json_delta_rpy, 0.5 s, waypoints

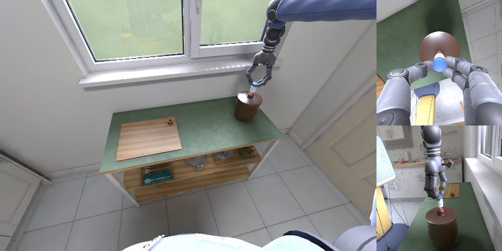R 895 -454 278, 1 0 -100, -26 -96 0, 24, tips 0 -26 176, 15 22 177, -15 20 177. Camera 138 -10 711, 69 -3 -72, -4 -100 0

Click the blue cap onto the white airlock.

{"arm": {"position": {"x": 0.3, "y": -0.2, "z": -9.8}, "rotation": {"roll": 0.0, "pitch": -0.1, "yaw": 0.0}, "grip": 0.06, "thumb": {"thumb_x": 0.0, "thumb_y": 16.1, "thumb_z": -6.0}, "index": {"index_x": 0.0, "index_y": -13.3, "index_z": -4.8}, "middle": {"middle_x": 0.0, "middle_y": -11.8, "middle_z": -3.9}}}
